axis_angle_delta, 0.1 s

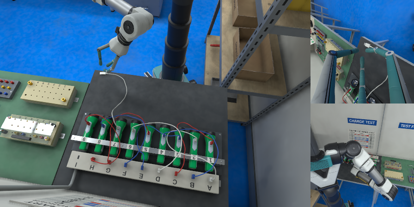R 82 -447 882, -20 -55 -81, 59 59 -55, 25, tips 0 -19 200, 16 10 200, -16 10 199. Base. Camera 668 -429 1594, -39 17 -91, 40 92 0

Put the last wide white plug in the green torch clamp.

position: -1.8 -1.0 -2.3; rotation: -0.23 0.87 0.43 10.5; gripper: 2.5; index: 0.0 0.0 0.0; middle: 0.0 0.0 0.0
base: 0.0 0.0 0.0
